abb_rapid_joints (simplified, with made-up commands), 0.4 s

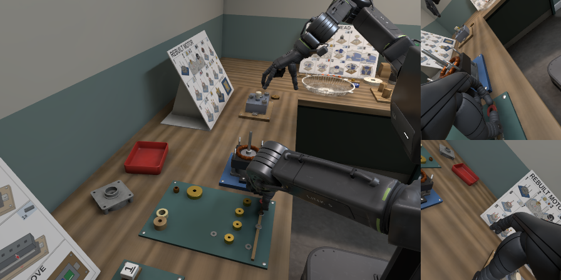R joints 131 47 -115 129 80 -65 75, 452 -118 173, 0 0 -100, 98 18 0, 81, tips 13 -11 103, 20 88 105, 6 90 105, -8 34 56, -18 33 50. L joints 101 73 -113 108 121 -54 -59, 440 262 16, 0 0 -100, -18 98 0, 5, tips 15 -26 90, 16 -50 92, 5 -37 56, -8 -34 51, -18 -34 46. Torso joints 641. Base. Camera 433 777 482, 23 -83 -51, -96 -28 2
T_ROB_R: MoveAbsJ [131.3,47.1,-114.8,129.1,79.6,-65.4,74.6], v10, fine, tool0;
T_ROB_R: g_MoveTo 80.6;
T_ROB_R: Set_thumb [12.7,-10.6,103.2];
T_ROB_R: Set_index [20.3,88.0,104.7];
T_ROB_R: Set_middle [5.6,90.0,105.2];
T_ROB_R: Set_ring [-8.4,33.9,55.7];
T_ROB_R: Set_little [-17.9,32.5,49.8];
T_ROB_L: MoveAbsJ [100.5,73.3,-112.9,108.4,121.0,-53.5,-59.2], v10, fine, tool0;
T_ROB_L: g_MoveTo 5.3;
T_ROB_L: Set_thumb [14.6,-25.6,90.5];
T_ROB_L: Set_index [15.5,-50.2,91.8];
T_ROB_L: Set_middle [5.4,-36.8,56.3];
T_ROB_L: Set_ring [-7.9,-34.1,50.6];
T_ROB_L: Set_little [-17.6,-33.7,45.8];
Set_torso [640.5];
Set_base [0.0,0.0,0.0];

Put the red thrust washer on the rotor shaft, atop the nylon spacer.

T_ROB_R: Set_index [20.5,89.2,104.2];
T_ROB_R: Set_middle [5.7,90.0,105.2];
T_ROB_R: Set_ring [-8.4,34.0,55.8];
T_ROB_R: Set_little [-17.6,32.6,49.2];
T_ROB_L: MoveAbsJ [99.8,72.9,-113.0,108.2,120.8,-52.7,-59.4], v20, fine, tool0;
T_ROB_L: g_MoveTo 6.6;
T_ROB_L: Set_thumb [14.6,-24.5,90.5];
T_ROB_L: Set_index [15.3,-51.6,91.7];
T_ROB_L: Set_middle [5.4,-36.8,56.9];
T_ROB_L: Set_ring [-8.0,-34.2,50.4];
T_ROB_L: Set_little [-17.5,-33.7,46.2];
Set_base [-0.2,-0.2,0.0];
